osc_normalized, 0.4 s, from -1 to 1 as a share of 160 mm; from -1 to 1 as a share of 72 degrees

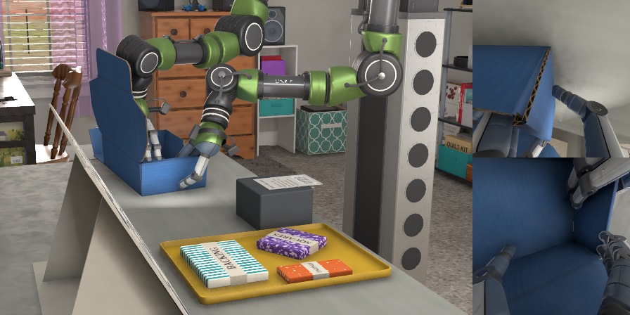R 573 22 59, -1 32 -95, -7 94 32, 126, tips 0 -66 145, 12 78 142, -12 78 142. L 502 98 20, 45 -21 -87, 6 98 -20, 3, tips 0 7 140, 12 -13 143, -12 -11 145. Base. Camera 1029 1551 454, -40 -88 -24, -91 41 1

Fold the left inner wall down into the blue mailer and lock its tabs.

[0.000, 0.000, 0.000, 0.000, 0.000, 0.000, -0.71, 0.000, 0.000, 0.000, 0.000, -0.061, 0.002, 0.000, -0.062, 0.002, 0.000, 0.000, 0.000, 0.000, 0.000, 0.000, 1.00, 0.000, 0.000, 0.000, 0.000, 0.000, 0.000, 0.000, 0.000, 0.000, 0.000, 0.000, 0.000]
